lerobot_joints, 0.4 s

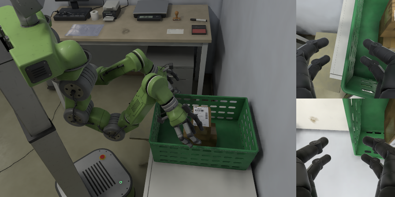R joints 45 -16 61 105 40 -142 -40, 344 -553 1020, 25 -62 -75, 80 57 -20, 59, tips 19 -38 147, 18 38 147, -18 38 146, -18 -38 147. L joints -59 12 67 46 12 -107 135, 484 -279 1010, 61 -27 -75, -59 -78 -20, 60, tips 18 38 146, 18 -38 147, -18 -38 147, -18 37 146. Torso joints 631. Camera -95 -912 1746, 40 61 -68, 80 -60 -7
{"right_j1.pos": 45.0, "right_j2.pos": -15.7, "right_j3.pos": 60.6, "right_j4.pos": 105.5, "right_j5.pos": 39.8, "right_j6.pos": -142.3, "right_j7.pos": -39.9, "right_grip.pos": 47, "right_thumb_x.pos": 18.6, "right_thumb_y.pos": -37.7, "right_thumb_z.pos": 146.6, "right_index_x.pos": 18.4, "right_index_y.pos": 37.8, "right_index_z.pos": 146.6, "right_middle_x.pos": -18.4, "right_middle_y.pos": 38.1, "right_middle_z.pos": 146.4, "right_ring_x.pos": -18.4, "right_ring_y.pos": -37.7, "right_ring_z.pos": 146.5, "left_j1.pos": -58.5, "left_j2.pos": 11.8, "left_j3.pos": 67.1, "left_j4.pos": 45.8, "left_j5.pos": 12.1, "left_j6.pos": -107.5, "left_j7.pos": 134.8, "left_grip.pos": 47, "left_thumb_x.pos": 18.3, "left_thumb_y.pos": 37.9, "left_thumb_z.pos": 146.4, "left_index_x.pos": 18.4, "left_index_y.pos": -37.8, "left_index_z.pos": 146.6, "left_middle_x.pos": -18.4, "left_middle_y.pos": -38.3, "left_middle_z.pos": 146.5, "left_ring_x.pos": -18.4, "left_ring_y.pos": 37.3, "left_ring_z.pos": 146.1, "t1.pos": 630.9}

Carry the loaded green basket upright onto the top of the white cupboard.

{"right_j1.pos": 45.2, "right_j2.pos": -22.8, "right_j3.pos": 74.2, "right_j4.pos": 103.2, "right_j5.pos": 47.9, "right_j6.pos": -152.9, "right_j7.pos": -32.8, "right_grip.pos": 47, "right_thumb_x.pos": 18.6, "right_thumb_y.pos": -37.9, "right_thumb_z.pos": 146.6, "right_index_x.pos": 18.4, "right_index_y.pos": 38.1, "right_index_z.pos": 146.6, "right_middle_x.pos": -18.4, "right_middle_y.pos": 38.2, "right_middle_z.pos": 146.3, "right_ring_x.pos": -18.4, "right_ring_y.pos": -38.1, "right_ring_z.pos": 146.5, "left_j1.pos": -59.5, "left_j2.pos": 8.0, "left_j3.pos": 74.6, "left_j4.pos": 48.0, "left_j5.pos": 16.0, "left_j6.pos": -116.5, "left_j7.pos": 137.9, "left_grip.pos": 48, "left_thumb_x.pos": 18.3, "left_thumb_y.pos": 38.3, "left_thumb_z.pos": 147.1, "left_index_x.pos": 18.4, "left_index_y.pos": -38.2, "left_index_z.pos": 146.7, "left_middle_x.pos": -18.4, "left_middle_y.pos": -38.1, "left_middle_z.pos": 147.2, "left_ring_x.pos": -18.4, "left_ring_y.pos": 37.7, "left_ring_z.pos": 146.1, "t1.pos": 630.6}
